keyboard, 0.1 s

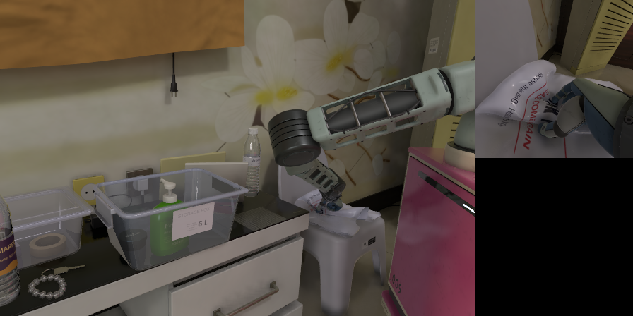R 361 523 1275, -28 86 43, 84 0 54, 29, tips 14 10 104, 13 67 105, 5 37 63, -9 33 56, -18 32 50. Camera 809, 1 25 97, 100 -4 0

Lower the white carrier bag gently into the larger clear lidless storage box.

> x17 thumb 0 2 0
